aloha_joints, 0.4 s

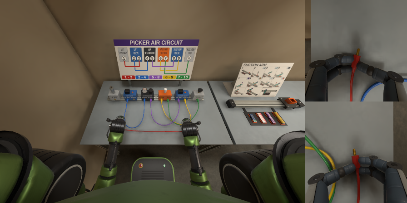R joints -5 -26 131 -17 -67 170, 356 -280 11, -1 -40 -92, -99 -13 7, 5, tips 0 -10 126, 12 13 131, -12 11 129. L joints -7 -23 129 -18 -69 170, 375 272 10, -1 40 -92, 99 -15 -7, 6, tips 0 9 126, 12 -13 131, -12 -14 130. Torso joints 629. Base. Head 0 56. Camera 103 0 773, 56 0 -83, 0 -100 0
[-0.119, -0.399, 2.255, -0.308, -1.198, 2.968, 0.04, 0.000, 0.009, 0.126, 0.012, -0.013, 0.131, -0.012, -0.014, 0.130, -0.095, -0.457, 2.294, -0.304, -1.175, 2.965, 0.04, 0.000, -0.010, 0.126, 0.012, 0.013, 0.131, -0.012, 0.011, 0.129, 0.629, 0.000, 0.000, 0.000, 0.000, 0.971]

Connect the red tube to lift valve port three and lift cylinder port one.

[-0.067, -0.326, 2.464, -0.175, -1.421, 2.784, 0.00, 0.000, -0.001, 0.121, 0.012, -0.001, 0.124, -0.012, -0.004, 0.125, -0.174, -0.371, 2.497, -0.262, -1.439, 2.881, 0.00, 0.000, 0.001, 0.120, 0.012, 0.001, 0.124, -0.012, 0.002, 0.124, 0.629, 0.000, 0.000, 0.000, 0.000, 0.971]
